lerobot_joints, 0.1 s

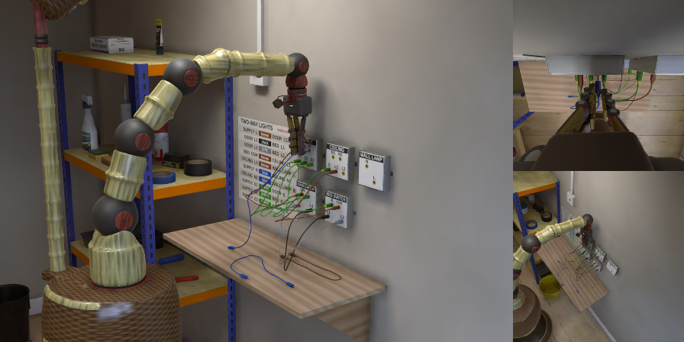R joints 21 18 15 61 0 83 -3, 651 -233 378, 5 -2 -100, -31 -95 0, 10. Torso joints 198. Base. Camera -1266 -1382 854, 80 55 -24, 57 -82 0
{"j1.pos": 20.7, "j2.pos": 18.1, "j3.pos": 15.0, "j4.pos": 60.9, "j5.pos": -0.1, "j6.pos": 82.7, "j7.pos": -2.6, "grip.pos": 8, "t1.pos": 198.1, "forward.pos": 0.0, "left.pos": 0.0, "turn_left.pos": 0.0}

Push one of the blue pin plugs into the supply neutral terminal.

{"j1.pos": 20.7, "j2.pos": 18.5, "j3.pos": 14.9, "j4.pos": 60.5, "j5.pos": -0.1, "j6.pos": 82.9, "j7.pos": -1.6, "grip.pos": 0, "t1.pos": 198.1, "forward.pos": 0.0, "left.pos": 0.0, "turn_left.pos": 0.0}
